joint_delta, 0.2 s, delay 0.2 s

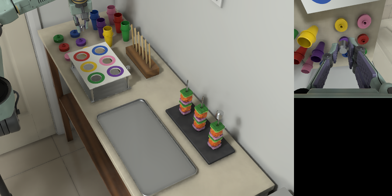R joints -96 105 83 83 90 96 102, 562 512 145, -1 25 -97, -100 -3 0, 21. Torso joints 605. Base. Camera 421 -857 1049, 21 68 -70, 95 -30 -1

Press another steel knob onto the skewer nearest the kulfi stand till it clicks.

R565523488565465527374491 B500500500
